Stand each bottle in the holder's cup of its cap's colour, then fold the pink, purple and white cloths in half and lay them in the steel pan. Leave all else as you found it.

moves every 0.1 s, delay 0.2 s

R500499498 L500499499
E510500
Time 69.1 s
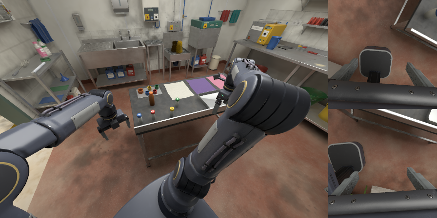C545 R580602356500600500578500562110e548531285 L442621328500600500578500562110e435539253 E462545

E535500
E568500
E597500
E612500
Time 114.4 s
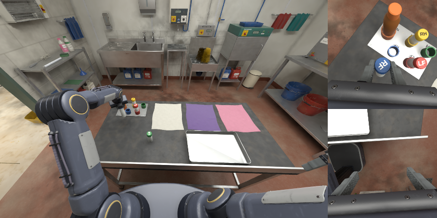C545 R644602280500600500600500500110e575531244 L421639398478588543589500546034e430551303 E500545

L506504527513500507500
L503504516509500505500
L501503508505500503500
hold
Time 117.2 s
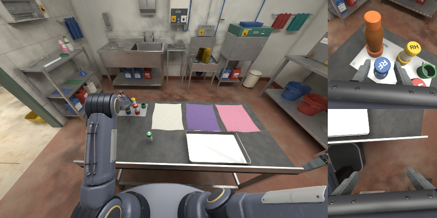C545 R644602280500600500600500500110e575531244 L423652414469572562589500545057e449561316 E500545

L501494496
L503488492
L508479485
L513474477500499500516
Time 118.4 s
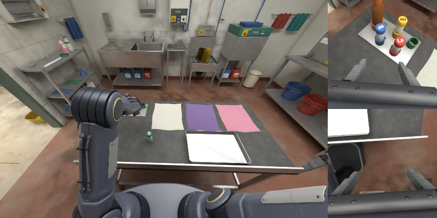C545 R644602280500600500600500500110e575530244 L445640384467578553584499554073e462543296 E500545

L533501458496494497500
L533501458496495497500
L534500457496495497500
L533500458496494497500
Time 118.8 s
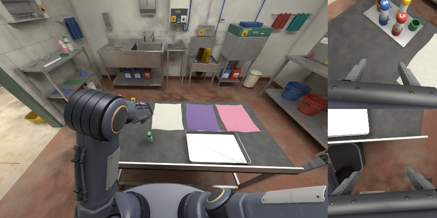C545 R644602280500600500600500500110e575531244 L460640366465582546579499561073e468538286 E500545

L530501461496495497500
L525501466497496498500
L518500475497497498500
L511500485498498499500
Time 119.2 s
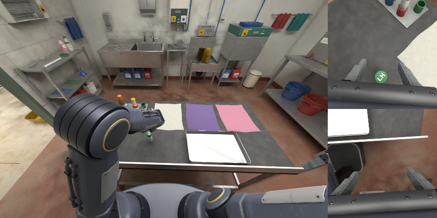C545 R643602280500600500600500500110e575531244 L474641349466585539574499567073e472535277 E500545

L504500494
L501500498
hold
hold
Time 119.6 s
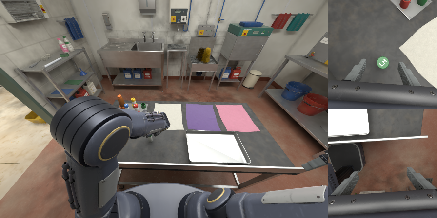C545 R643602280500600500600500500110e575531244 L478641344465586537573500569073e473534274 E500545

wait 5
L498504501
L497511502
L496520504
L495526505500499499481
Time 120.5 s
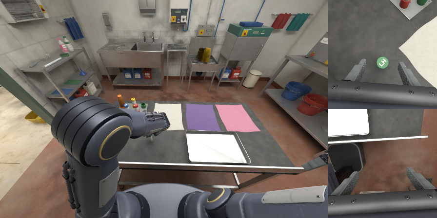C545 R644602280500600500600500500110e575531244 L478642344465586537573500569073e474534274 E500545

L495525505
L494521505500500500500
L495515504
L496510503
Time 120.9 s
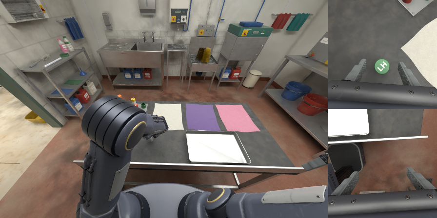C545 R643602280500600500600500500110e575531244 L477652346465587536572500569073e480539280 E500545

L497504501
L498501500
hold
L499499499500500500477
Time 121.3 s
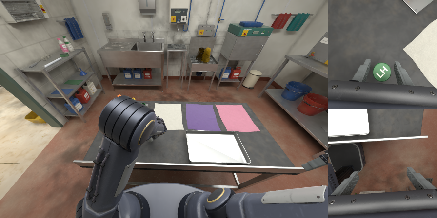C545 R643602280500600500600500500110e575531244 L475657348465587536572500569054e483542283 E500545

hold
hold
hold
hold
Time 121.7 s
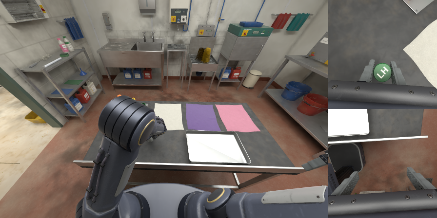C545 R643602280500600500600500500110e575531244 L475657348465587536572500569034e483542283 E500545

L499494502500502500496
L498487506500503500500
L496477514500506499500
L493471523500509500500
L489473535501511500500
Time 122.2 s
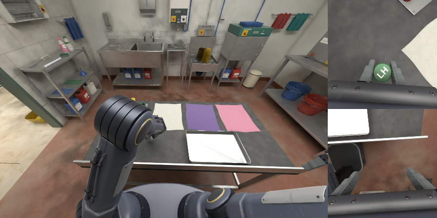C545 R643602280500600500600500500110e575531244 L475654350466587537574500567034e481540283 E500545

L487481544501512500500
L487489551500513500500
L486495553500513500500
L486497551501512499500
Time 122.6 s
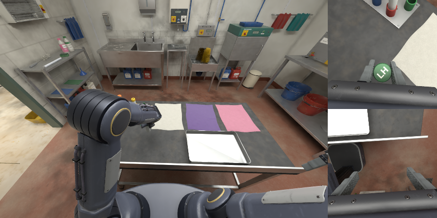C545 R643602280500600500600500500110e575531244 L471644364472587542584500555034e469538286 E500545

L487497551501512499500
L487497551501513500500
L486498552501513500500
L487498551501513500500
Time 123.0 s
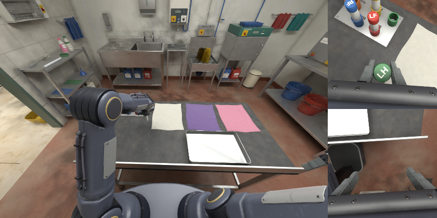C545 R644602280500600500600500500110e575531244 L466642387481587546592500539034e459545299 E500545

L487497551500513500500
L487497552500513500500
L488499551501513499500
L489502547501512499500
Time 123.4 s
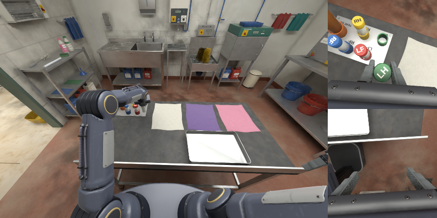C545 R644602280500600500600500500110e575531244 L460641410490587549598500520034e449556312 E500545

L490505540501510500500
L492506529501508500500
L496504517501505500500
L498501507
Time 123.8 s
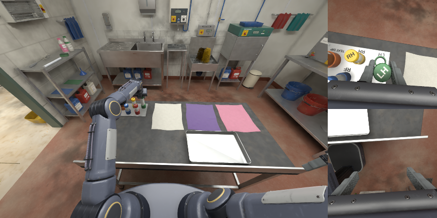C545 R644602279500600500600500500110e575530244 L455642430499587550600499503034e444576325 E500545

hold
hold
hold
hold
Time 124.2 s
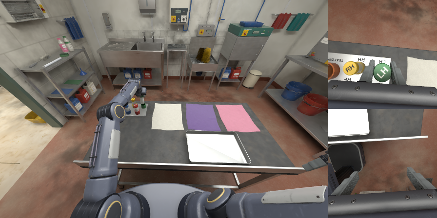C545 R644602279500600500600500500110e575530244 L454644435501586550600500499034e444584328 E500545

hold
hold
L500498498
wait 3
L501505499
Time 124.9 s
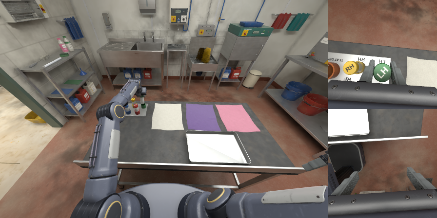C545 R644602279500600500600500500110e575530244 L454643435501586550600500499034e444583327 E500545

L501509499
L501511500
L500512499
L500515499
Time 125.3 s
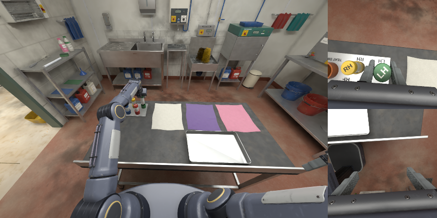C545 R644602279500600500600500500110e575530244 L454645435501586550600500499034e445584328 E500545

L499517499
L499516499
L499512499500500500523
L500506498
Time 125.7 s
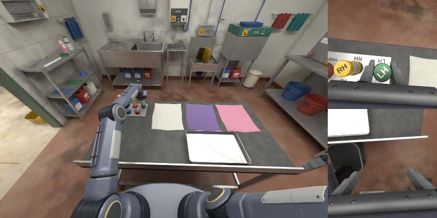C545 R644602279500600500600500500110e575530244 L455652435501586550600500499034e445587329 E500545

hold
hold
hold
hold
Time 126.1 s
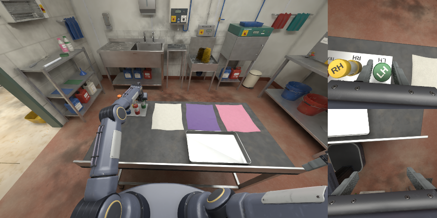C545 R644602279500600500600500500110e575531244 L454656435501586550600500499049e445588329 E500545

R499500500500500500460
R495501504500498500460 L499494497
R489504510500496500460 L499486495
R480507519501493500500 L499474491
R472511529501490501460 L500466488500500500491
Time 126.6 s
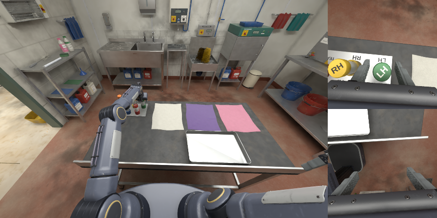C545 R643603280500600500600500501110e575530244 L454655434501587550600500499057e444587329 E500545

R467514536501487501460 L501469488500501500500
R465516539501486501500 L503479490499503500500
R463516540501486501500 L506489491498507501500
R462516541501486501500 L510494491498511503500
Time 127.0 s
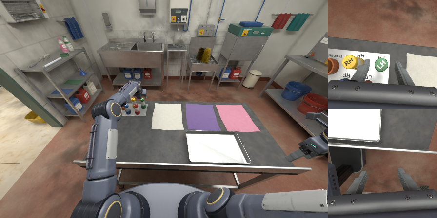C545 R632607292499600501599501516070e575530243 L455643431501586550600500498052e443577325 E500545

R463516539501486500500 L512498490497515503500
R464516539502486501500 L513499489497517503500
R463516540502486501500 L513500488497517504500
R464515539501486501500 L514500488496517504500
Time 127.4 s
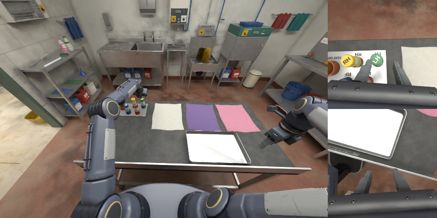C545 R616615310498600501593502536047e579532245 L459640427506588547598503483048e442574323 E500545

R463516540501486501500 L515499488496518504500
R463516540501486501500 L514500488497518503500
R463515539501486501500 L514500488497517503500e499505503
R463516540502486501500 L514500488496517504500e501508504
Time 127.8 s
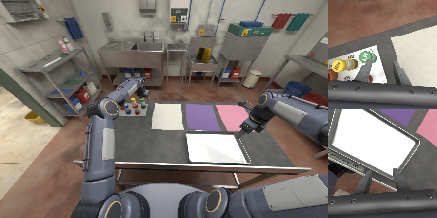C545 R600622328496600502583502555047e586534256 L465640422512591540590507457048e441574323 E500545

R463516540502486501500 L513500488496517504500e504507504
R463516539501486501500 L513500488496517504500
R463516539501486501500 L514501488497518504500
R463516540502485501500 L514503488497518504500
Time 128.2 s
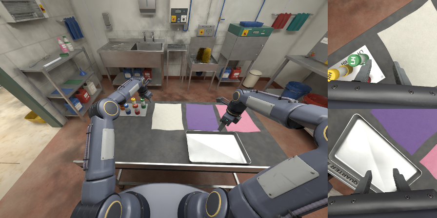C545 R585629345494600502570503571047e590540271 L471640417516594531576509435048e442576324 E500545

R464516539502485500500 L513504488496517503500
R464515539501486500500e494526544 L512505488496517503500
R462516540501486501500 L511507488496518504500
R464516539502487501500 L510508490497517504500
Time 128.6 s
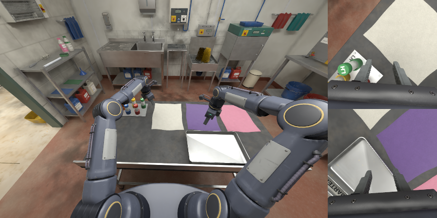C545 R569637362493600502553502585047e590549290 L477642413518596522556508418048e444578325 E500545

R464515538502486501500 L510510490497517504500
R463516539501486501500 L509511490497517504500
R464516539501486501500 L508512491496517504500
R465515538502486500500 L506512492496517503500
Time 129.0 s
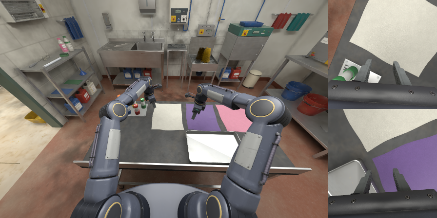C545 R553644380491600501533502594047e583561308 L482646409516598512532506405048e449582327 E500545

R466515537502487500500 L505513492497516503500
R470513532501489501500 L503511493497514503500
R478509523501492501500 L503508495498510503500
R487505514501495500500 L502505497499506502500
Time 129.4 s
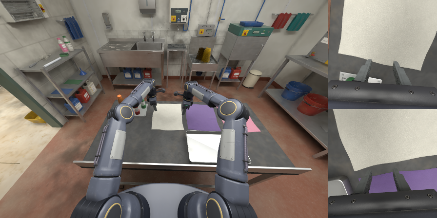C545 R538651397490600500513501599047e569578323 L485651406513599503507502400048e454588329 E500545

R494501506
R498500501501499500500 L500500497
hold
hold
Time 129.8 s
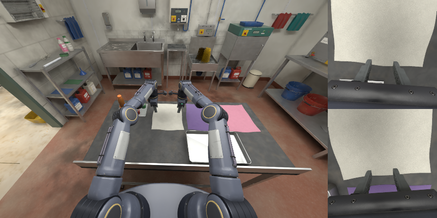C545 R531654404490599500505501600047e559588329 L486654405510599499496500400048e457592329 E500545

hold
hold
R500498498
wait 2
R499499498
